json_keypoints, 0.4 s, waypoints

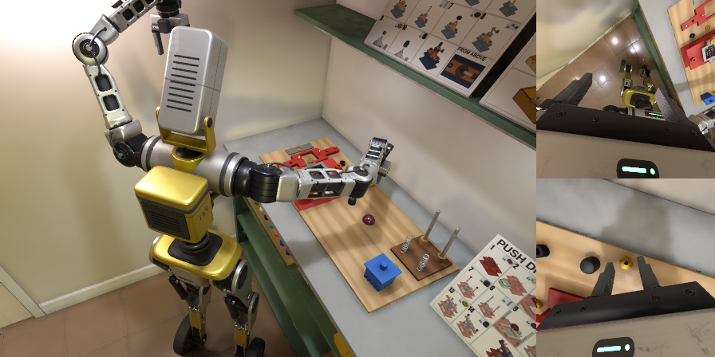R 563 -510 55, 25 -6 -97, -26 -97 0, 40. L 343 212 567, 0 0 -100, 0 -100 0, 110. Base. Camera -580 -469 987, 70 27 -66, 36 -93 0
{"right": {"points": [532.7, -501.9, 170.4, 570.9, -480.7, 54.7, 555.4, -538.7, 54.5]}, "left": {"points": [342.9, 211.7, 686.9, 342.9, 146.6, 566.9, 342.7, 276.6, 566.9]}, "base": [0.0, 0.0, 0.000]}

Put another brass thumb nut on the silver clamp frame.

{"right": {"points": [533.0, -502.2, 142.9, 571.3, -480.9, 27.2, 555.9, -538.9, 27.0]}, "left": {"points": [343.1, 211.5, 686.9, 343.0, 146.5, 566.9, 342.8, 276.5, 566.9]}}
